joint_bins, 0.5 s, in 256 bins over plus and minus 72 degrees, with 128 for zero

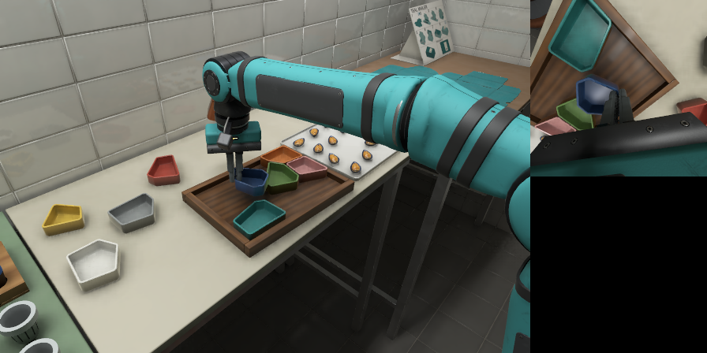R joints -7 7 90 0 83 36, 724 79 77, 0 0 -100, 49 87 0, 4. Camera 146 433 539, 66 -50 -57, -60 -80 0

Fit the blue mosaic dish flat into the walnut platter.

128 128 133 128 123 128 0
